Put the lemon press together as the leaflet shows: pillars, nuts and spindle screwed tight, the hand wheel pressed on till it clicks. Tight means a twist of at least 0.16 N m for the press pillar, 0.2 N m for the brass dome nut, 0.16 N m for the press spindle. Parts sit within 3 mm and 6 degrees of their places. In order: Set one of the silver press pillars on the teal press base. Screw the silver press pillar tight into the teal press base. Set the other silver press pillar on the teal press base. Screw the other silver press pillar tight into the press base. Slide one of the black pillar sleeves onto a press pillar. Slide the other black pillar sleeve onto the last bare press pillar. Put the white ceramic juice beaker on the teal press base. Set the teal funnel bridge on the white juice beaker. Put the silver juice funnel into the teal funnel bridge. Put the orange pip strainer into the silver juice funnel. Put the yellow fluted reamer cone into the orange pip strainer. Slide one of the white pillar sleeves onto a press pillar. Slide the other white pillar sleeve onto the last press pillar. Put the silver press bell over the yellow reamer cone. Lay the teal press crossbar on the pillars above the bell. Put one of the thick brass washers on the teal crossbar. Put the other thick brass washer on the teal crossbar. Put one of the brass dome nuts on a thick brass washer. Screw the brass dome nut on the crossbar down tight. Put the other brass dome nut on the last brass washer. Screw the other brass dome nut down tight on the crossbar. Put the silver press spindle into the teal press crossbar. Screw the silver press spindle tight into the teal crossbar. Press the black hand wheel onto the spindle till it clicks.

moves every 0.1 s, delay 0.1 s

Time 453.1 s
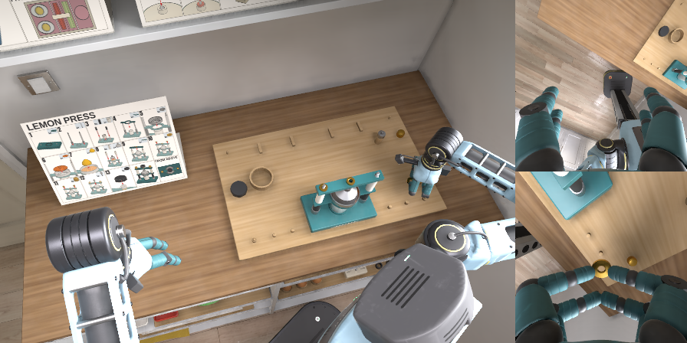C563 R615755374506600499526499597013t518486609i519515608m481506608r481493608e664694319 L448663284500600500572500569112t519566631i519434631m481434631r481566631e470644220

R463460501500475500500
R462461500499476500500
R462461500499477500500
R463463500499480500500
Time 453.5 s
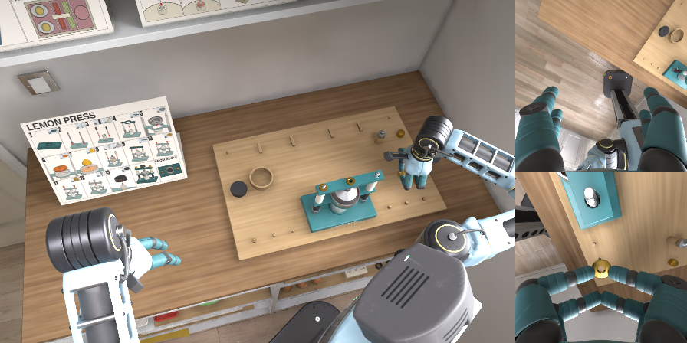C563 R603743374506600501500499600013t518486609i519515608m481506608r481493608e662694329 L448663284500600500572500569112t519566631i519434631m481434631r481566631e470644220

R465467500500482500500
R469474499500486501500
R474481499500490501500
R481489498500494501500
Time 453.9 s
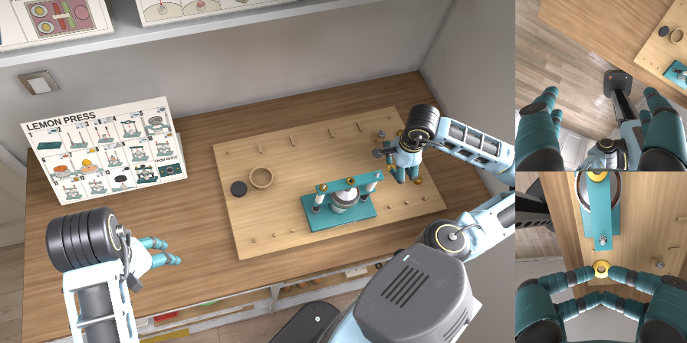C563 R592732375506600501480500598013t518486609i519515608m481506608r481493608e657695342 L448663284500600500572500569112t519566631i519434631m481434631r481566631e470644220

R487495498
R493500498500498500500
R496502499
R499503499
